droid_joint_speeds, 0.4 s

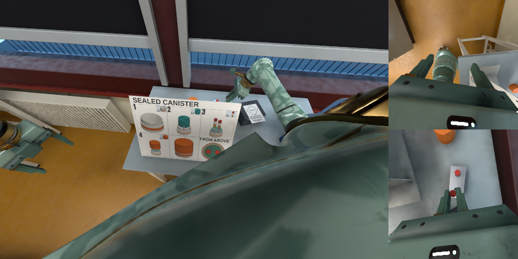R joints 7 39 12 89 94 -108 153, 418 -440 946, 26 34 -90, 79 -61 0, 15. L joints 54 52 -49 111 120 -134 133, 420 281 1082, 0 0 -100, 57 -82 0, 89. Torso joints 458. Base. Camera 89 -33 1478, 42 -25 -87, -50 -86 0

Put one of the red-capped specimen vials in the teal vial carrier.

[-0.93, -0.02, 0.59, 0.90, 0.24, -0.01, 0.28, 1.00, 0.01, 0.00, 0.00, -0.01, 0.01, -0.01, 0.00, 0.19, -0.003, 0.000, 0.000, 0.000]
